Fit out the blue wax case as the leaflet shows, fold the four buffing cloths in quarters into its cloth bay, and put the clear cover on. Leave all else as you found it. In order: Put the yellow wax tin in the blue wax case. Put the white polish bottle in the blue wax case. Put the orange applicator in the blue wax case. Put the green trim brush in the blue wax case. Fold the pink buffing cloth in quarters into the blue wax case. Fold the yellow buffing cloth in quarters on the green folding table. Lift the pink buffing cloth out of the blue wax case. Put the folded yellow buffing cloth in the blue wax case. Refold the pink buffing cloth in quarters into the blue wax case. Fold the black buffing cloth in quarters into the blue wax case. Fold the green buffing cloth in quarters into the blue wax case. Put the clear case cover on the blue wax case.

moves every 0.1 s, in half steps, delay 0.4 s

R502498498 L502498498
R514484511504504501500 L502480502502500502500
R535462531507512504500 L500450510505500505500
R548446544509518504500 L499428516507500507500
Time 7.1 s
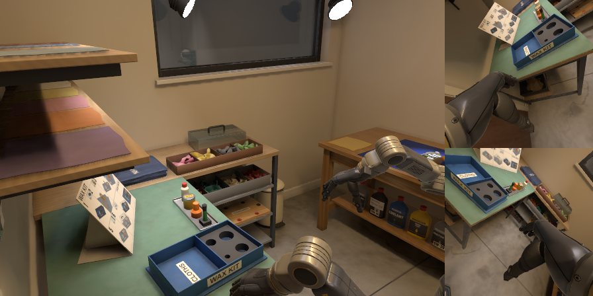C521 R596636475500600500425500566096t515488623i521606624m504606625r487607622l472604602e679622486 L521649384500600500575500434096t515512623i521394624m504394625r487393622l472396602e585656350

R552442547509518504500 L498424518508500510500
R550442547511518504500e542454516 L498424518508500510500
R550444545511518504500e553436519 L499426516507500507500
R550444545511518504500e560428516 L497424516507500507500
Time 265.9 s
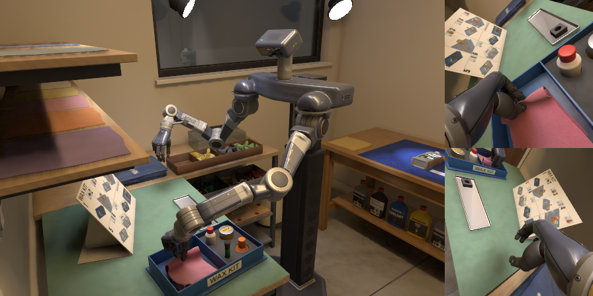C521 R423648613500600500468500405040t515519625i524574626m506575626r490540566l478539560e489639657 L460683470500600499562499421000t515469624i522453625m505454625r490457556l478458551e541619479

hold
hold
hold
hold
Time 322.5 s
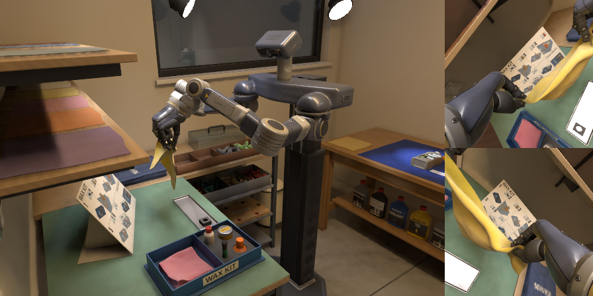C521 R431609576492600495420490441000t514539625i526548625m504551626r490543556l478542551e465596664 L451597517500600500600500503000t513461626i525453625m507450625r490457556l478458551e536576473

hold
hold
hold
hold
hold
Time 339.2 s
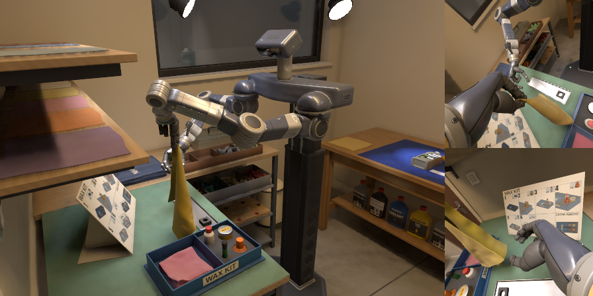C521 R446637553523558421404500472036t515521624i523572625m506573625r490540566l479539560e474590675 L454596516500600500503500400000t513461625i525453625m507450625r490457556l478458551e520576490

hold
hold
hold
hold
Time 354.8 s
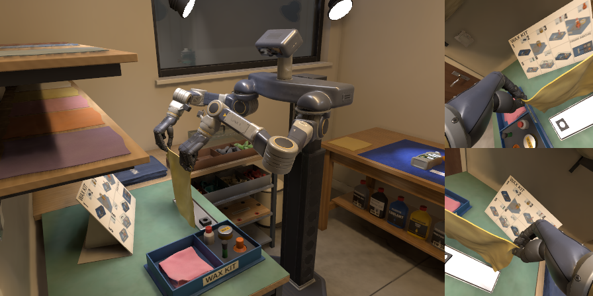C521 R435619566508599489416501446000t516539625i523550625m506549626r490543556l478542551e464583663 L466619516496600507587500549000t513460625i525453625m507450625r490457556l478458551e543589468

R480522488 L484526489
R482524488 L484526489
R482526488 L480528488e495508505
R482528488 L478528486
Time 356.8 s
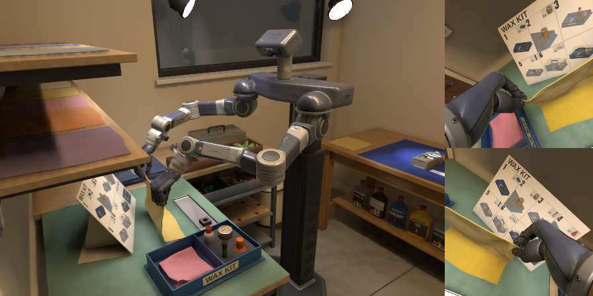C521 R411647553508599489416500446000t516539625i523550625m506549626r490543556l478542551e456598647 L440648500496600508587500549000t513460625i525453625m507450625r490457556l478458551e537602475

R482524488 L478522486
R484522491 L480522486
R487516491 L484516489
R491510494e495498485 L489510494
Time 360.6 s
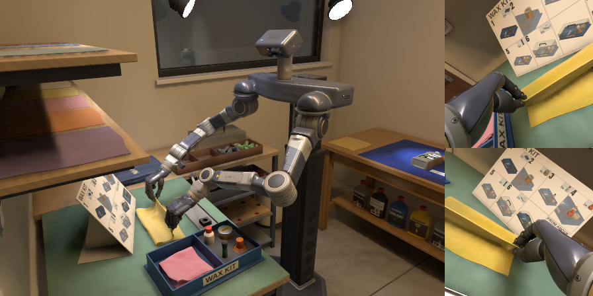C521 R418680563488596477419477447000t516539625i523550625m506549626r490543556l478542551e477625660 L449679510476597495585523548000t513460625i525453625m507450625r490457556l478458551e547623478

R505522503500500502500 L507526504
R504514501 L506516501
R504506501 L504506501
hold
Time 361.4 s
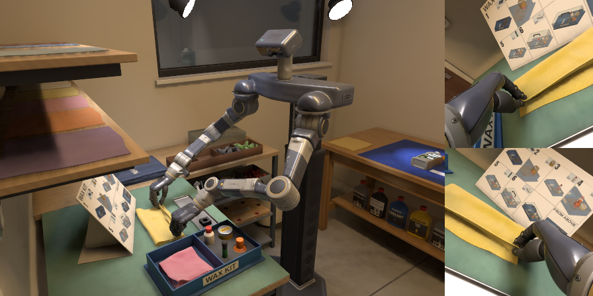C521 R420688564486596476419475447000t516539625i523550625m506549626r490543556l478542551e483632660 L451688511475597495584525547000t513460625i525453625m507450625r490457556l478458551e549628481

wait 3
Rt501522491i498491496m499489494l500500501 Lt504477490i496508496m498508495r500500501
R502496500t500510496i500500499m500500497r500499502 L502498500t503490496i499497501m499499498r500501504l501501503
R502494500t499494499i501512500m501514500r500498507l501498504 L502496500t502507499i499486501m500488500r500502508l501503505
R502492500t499487499i500515500m501518500r500498508l501498507 L502494500t502514500i499482501m500484501r500501506l501502507
Rt499485500i500515500m501517500 L502494498t501516500i499484500m500485501
R502496498t500490500i500508500m500508499r500499503 Lt500510500i499490499m500492500r500500502l500500504
Rt500497500r500500502l500500502 L502496500i500497500m500498500r500500502l500500502
Rm500499500r500500502 Lr500500502
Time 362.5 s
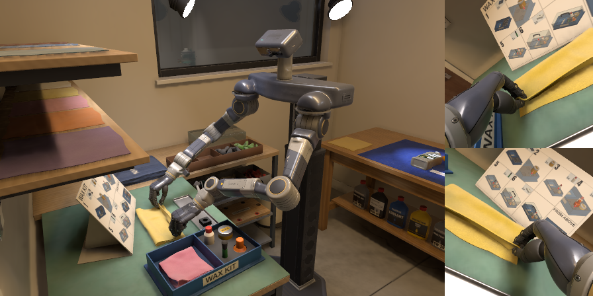C521 R420687564486596476419475447003t516538624i524557625m506556625r490541560l479540553e483632661 L451688511475597495584525547002t515461624i524445626m506443625r490459561l479460555e549628480

R502498500r500500501 Lr500500502
Lt500499500r500501501
Lt500499500i500500499
hold
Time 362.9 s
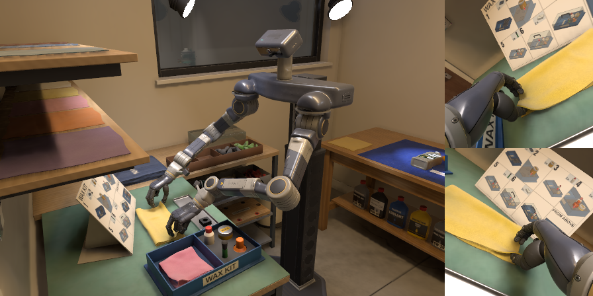C521 R420687564486596476419475447027t515526624i524568625m506568625r490540565l479539559e483631661 L451687511475597495584525547027t515474624i524432626m506432625r490459565l479461559e549628480

R502498500 L502498498
R498496508 L507496493e502492492
R494492519e491480513 L513492486
R492488529e490472520 L518486479
R489484533 L523480476
R492478531 L521474478
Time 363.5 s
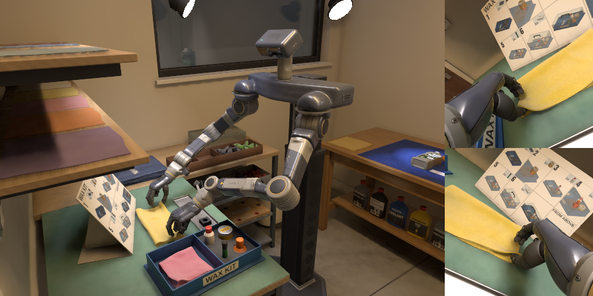C521 R419687565486596476419475447026t515526624i524568625m506567625r490540566l479539559e482631661 L451687511475597495585525547026t515474624i524433625m506432626r490460566l479461560e549627480

R492472529 L516468483
R497468526 L511462488
R500466522 L506460491e501476484
R501464525 L502462498500506498500
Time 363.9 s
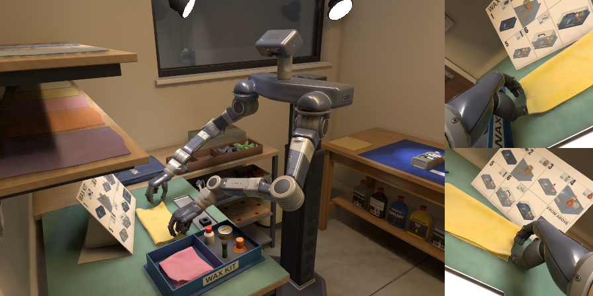C521 R417684571486596476419475447026t515526624i524568625m506567625r490540566l479539559e481625666 L454683506475597494584525547026t515474624i524433625m506432626r490460566l479461560e554626475

R503464525502502498500 L500464502499510496500
R505466527505504495500 L499466506500514492500
R506470530507504493500 L496468507500518490500
R508472530509504494500 L494470509500522492500
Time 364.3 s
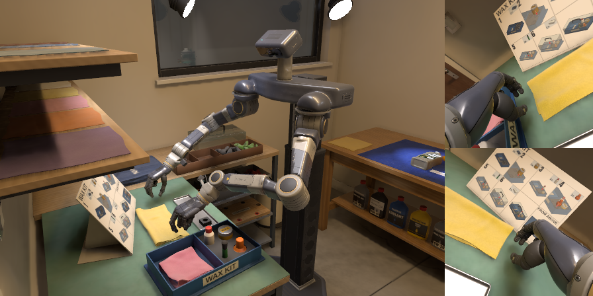C521 R416676577486596476419475447026t515526624i524568625m506567625r490540566l479539559e481617671 L456675504475597495585524546026t515474624i524433625m506432626r490460566l479461560e555621472

R510474531509506494500 L494472511500522492500
R510474531509506494500 L494472511500522490500e482452490
R508474530511506496500 L494472511500522490500e479450492
R508472530511506496500 L494474511500520490500
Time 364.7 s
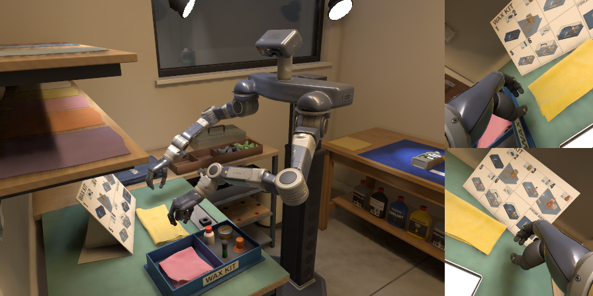C521 R417670584490598481417481448026t515526624i524568625m506567625r490540566l479539559e480608675 L455668506481598497592519534026t515474624i524433625m506432626r490460566l479461560e553614469

R509472528509506494500e496456509 L494476511500520490500
R509472528509504494500e496448509 L494474511500522490500
R510474531509504494500 L494474509500522492500
R510474531509506494500 L494474509500520492500
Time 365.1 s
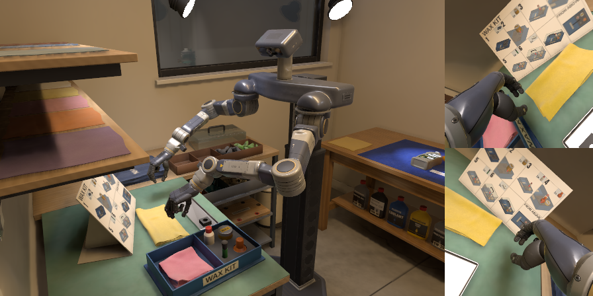C521 R419665590492599488414487451026t515526624i524568625m506567625r490540566l479539559e481601678 L454663508487599499597513521026t515474624i524433625m506433626r490460566l479461560e549604467

R509474528509506494500 L496474509500518492500
R508480524507504495500 L496478509500516492500
R507486516505502497500 L497486505499512494500
R505492507 L499492504
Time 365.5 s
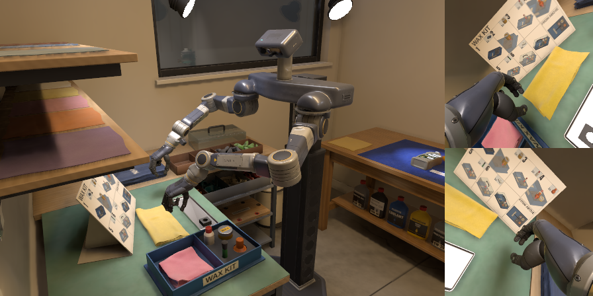C521 R420660597497600495412495453026t515526624i524568625m506567625r490540566l479539559e481591680 L452658510495600500600505505026t515474624i524433625m506432626r490460566l479461560e546597467

hold
L504498499
hold
hold
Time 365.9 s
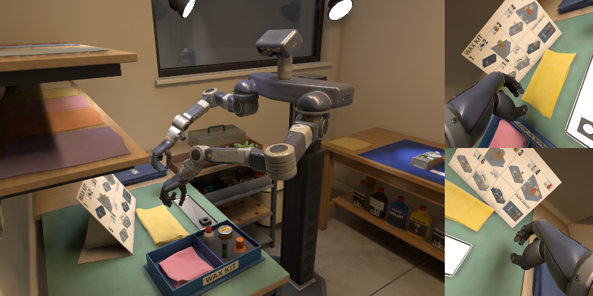C521 R421656601500600500410500456026t515526624i524568625m506567625r490540566l479539559e482587681 L451654512500600500600500494026t515474624i524433625m506432626r490460566l479461560e543594468

hold
hold
hold
hold
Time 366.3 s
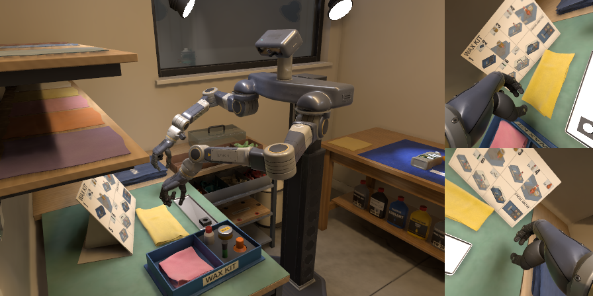C521 R421656601500600500410500456026t515526624i524568625m506567625r490540566l479539559e482587681 L451654512500600500600500494026t515474624i524433625m506432626r490460566l479461560e544594468

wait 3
L497502505500508502500t500509500i500491500m500491500
L491508513498514502500t500516500i500484500m500484500
L486512518498520502500
L482516519495526503500e479504514
L481516523495528503500
L481516523495528503500
L481516525497528504500
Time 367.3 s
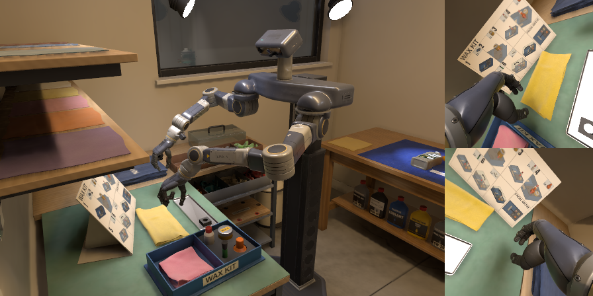C521 R421656601500600500410500456026t515526624i524568625m506567625r490540566l479539559e482587681 L448656515499600498598501482055t515488624i524418625m506418626r490460566l479461560e542595469

L481516523497528504500
L482516521497528504500
L481516523497528504500
L481516525495528505500
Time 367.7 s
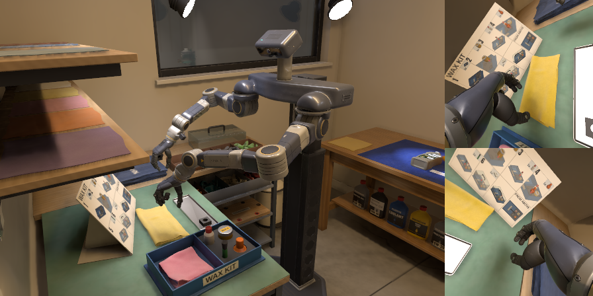C521 R421656601500600500410500456026t515526624i524568625m506567625r490540566l479539559e482587681 L444660519497600496593502464058t515490624i524417625m506417626r490460566l479461560e537598473

L481518525495530505500
L481518523495530503500
L482518521495528503500
L482520521495528503500e472514537
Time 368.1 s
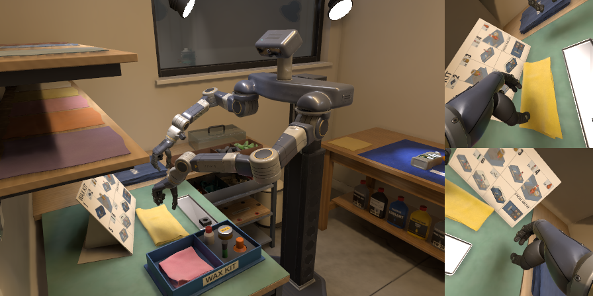C521 R421656601500600500410500456026t515526624i524568625m506567625r490540566l479539559e482587681 L439664524493600494583502445058t515490624i524417625m506417626r490460566l479461560e532602478

L482524521497528504500e471514541
L482532519498524502500
L485540515498518502500
L489544512498516500500
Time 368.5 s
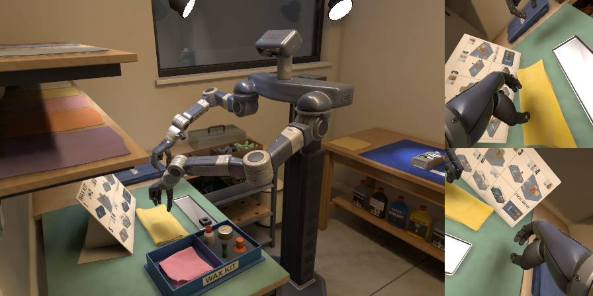C521 R421656601500600500410500456026t515526624i524568625m506567625r490540566l479539559e482587681 L434668529490599492569502428058t515490624i524417625m506417626r490460566l479461560e527606486

L492544509498514500500
L496548507498510500500
L497546504
L500536502500502502500
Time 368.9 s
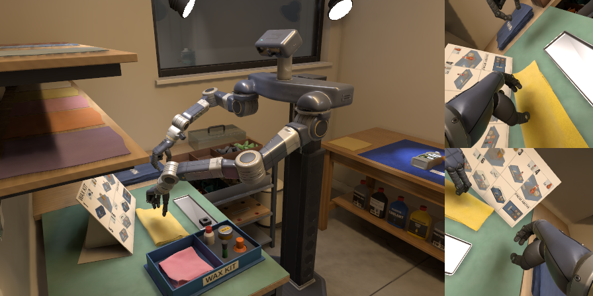C521 R421656601500600500410500456026t515526624i524568625m506567625r490540566l479539559e482587681 L430676533488599493557501418058t515490624i524417625m506417626r490460566l479461560e522611496

L502524500
L504512499
L504502499500500500500
hold
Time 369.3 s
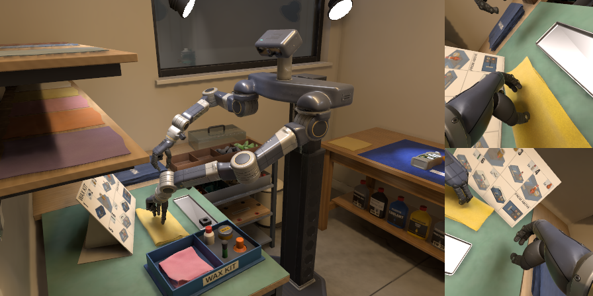C521 R421656601500600500410500456026t515526624i524568625m506567625r490540566l479539559e482587681 L428686534488599493553500415058t515490624i524417625m506417626r490460566l479461560e519615504

hold
hold
hold
hold
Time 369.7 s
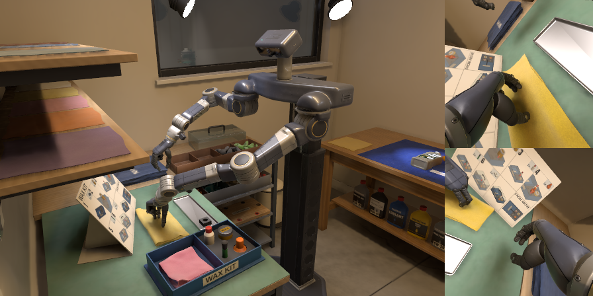C521 R421656601500600500410500456026t515526624i524568625m506567625r490540566l479539559e482587681 L428688534488599493553500415058t515490624i524417625m506417626r490460566l479461560e519616505

L504496501
hold
L504496499
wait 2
L504502501
L504506501
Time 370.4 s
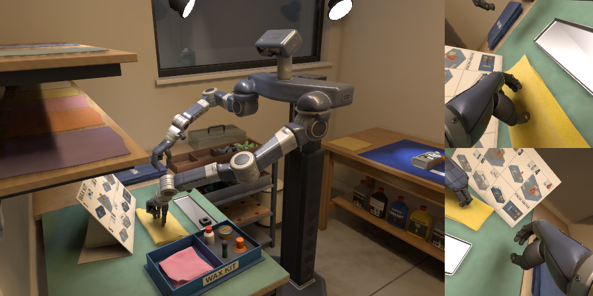C521 R421656601500600500410500456026t515526624i524568625m506567625r490540566l479539559e482587681 L428688534488599493553500415058t515490624i524417625m506417626r490460566l479461560e519615505

L504510501
L504508499
L504504499
L504504499
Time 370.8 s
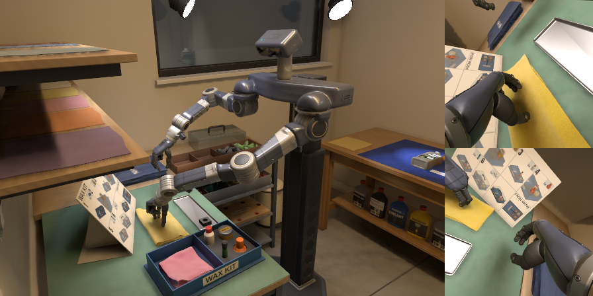C521 R421656601500600500410500456026t515526624i524568625m506567625r490540566l479539559e482587681 L428689534488599493553500415058t515490624i524417625m506417626r490460566l479461560e519616506

Li499500501
hold
Li500499501
hold
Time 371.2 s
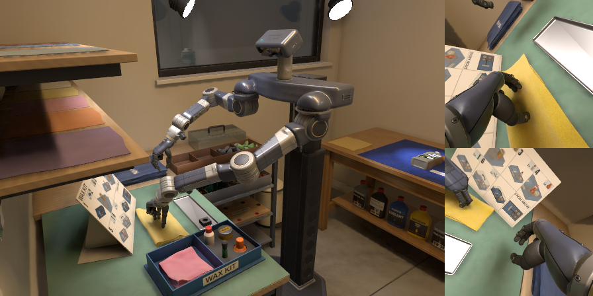C521 R421656601500600500410500456026t515526624i524568625m506567625r490540566l479539559e482587681 L428689534488599493553501415058t515490624i524418626m506417625r490460566l479461560e519616506

hold
Li500498500
hold
Lt500496500i500502500m500504500
Lt500494500i500504500m500505500
Li500505500m500505500
Lt500495500i500505500m500505500
Lt500496500i500505500m500505500
Lt500496500i500505500m500505500
Lt500496500m500506500
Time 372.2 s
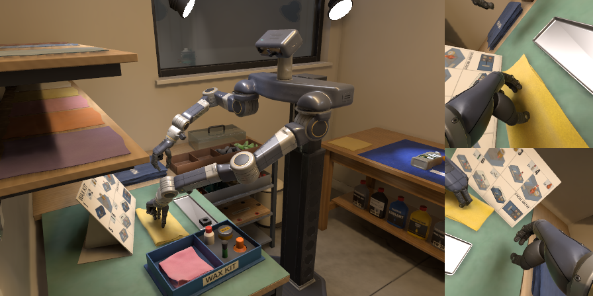C521 R421656602500600500410500456026t515526624i524568625m506567625r490540566l479539559e482587681 L428689534488599493553501415053t515487624i524418626m506420626r490460566l479461560e519616507

Lt500496500i500505500m500506500
Lt500496500m500506500
Lt500496500i500505500m500506500
Lt500495500i500506500m500506500
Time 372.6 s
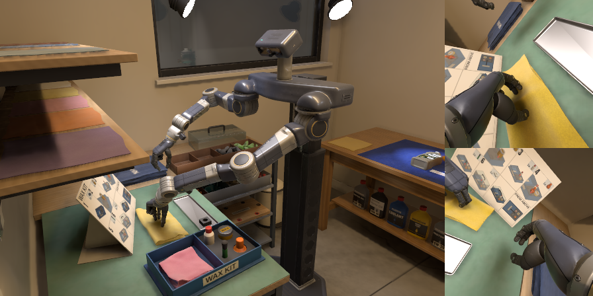C521 R421656602500600500410500456026t515526624i524568625m506567625r490540566l479539559e482587681 L428689535488599493553501415045t515483624i524420626m506427626r490460566l479461560e519616507

Li500502500m500506500
Lt500495500i500501500m500506500
Lt500495500m500506500
Lt500495500m500506500
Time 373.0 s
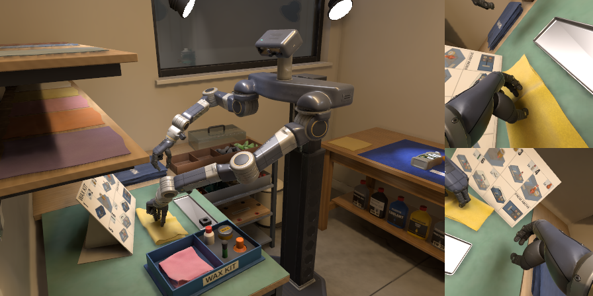C521 R421656602500600500410500456026t515526624i524568625m506567625r490540566l479539559e482587681 L428689535488599493553501415037t515480625i524420626m506434626r490460566l479461560e519616507

Lt500494499i500501499m500506499
Lt500494499m500507499
Lt500494500m500506500
Li500501500m500505500
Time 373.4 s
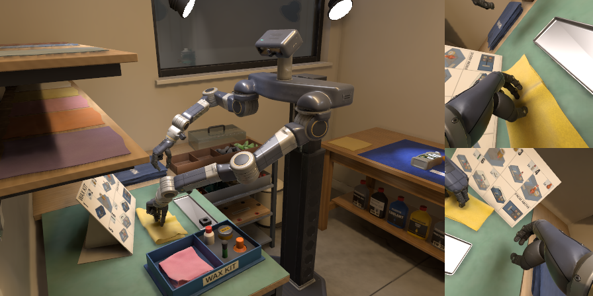C521 R421656601500600500410500456026t515526624i524568625m506567625r490540566l479539559e482587681 L428689534488599493553501415031t515476625i524420626m506440626r490460566l479461560e519616506

Lt500496500m500506500
Lt500494499m500506499
Lt500493499i500501500m500505499
hold
